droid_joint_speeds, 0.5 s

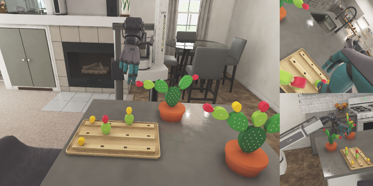R joints 11 112 145 -2 -72 -11, 735 -131 243, 2 -15 -99, 100 -5 3, 33, tips 15 24 122, 24 72 123, 6 72 123, -9 32 78, -19 32 70. Torso joints 625. Base. Camera 1416 -187 507, -89 12 -43, 13 99 2

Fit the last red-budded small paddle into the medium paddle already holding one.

[0.32, -0.23, 0.110, 0.39, 0.10, -0.04, 0.64, 0.000, 0.000, 0.000, 0.000, 0.000, 0.000, 0.000, 0.000, 0.000, 0.000, 0.000, 0.000, 0.000, 0.000, 0.000, 0.000, 0.000, 0.000, 0.000]
